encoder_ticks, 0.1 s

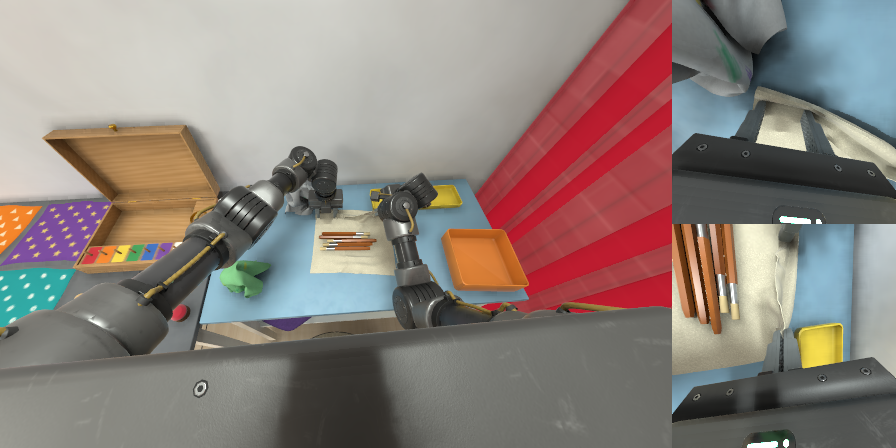R joints 20 -7 -5 98 60 -101 -151, 561 -191 62, 36 29 -89, 91 11 40, 2. L joints 58 -13 -41 28 -66 -62 96, 601 -13 15, 7 1 -100, -5 -100 -1, 50. Torso joints 766. Base. Head -5 57. Camera 119 -6 688, 54 -5 -84, -9 -100 0
2276,1965,1987,3165,2733,900,327,2,2705,1899,1581,2362,1300,1337,3141,50,766,0,0,2048,1992,2697

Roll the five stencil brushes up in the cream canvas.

2277,1965,1988,3164,2733,901,326,3,2705,1900,1582,2365,1297,1335,3145,50,766,0,0,2048,1994,2697
